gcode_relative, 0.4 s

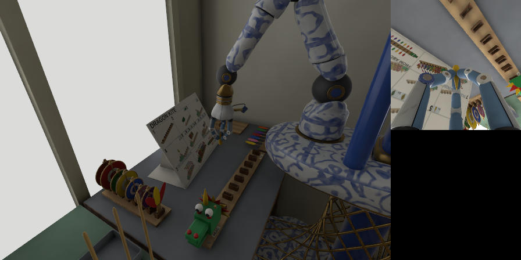R 379 172 172, 6 3 -100, -38 93 1, 5, tips 0 -9 145, 9 5 145, -9 6 146. Base. Camera -22 799 592, 58 -67 -46, -77 -63 -4

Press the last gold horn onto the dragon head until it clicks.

G91 G1 X-47.2 Y82.1 Z9.4 A0.8 B-0.2 C15.1 S42.6
